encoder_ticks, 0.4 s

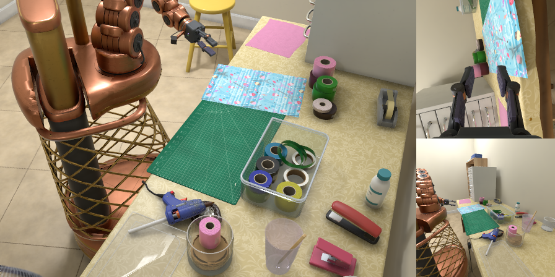R joints -49 20 -10 29 -44 24 84, 413 64 823, 36 -90 -23, -5 22 -97, 37. Torso joints 560. Camera -154 -1321 1770, 27 67 -69, 93 -37 0
1494,2276,1937,2382,1552,2317,3004,37,560

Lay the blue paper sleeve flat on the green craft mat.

1486,2318,1952,2359,1527,2325,3041,37,557
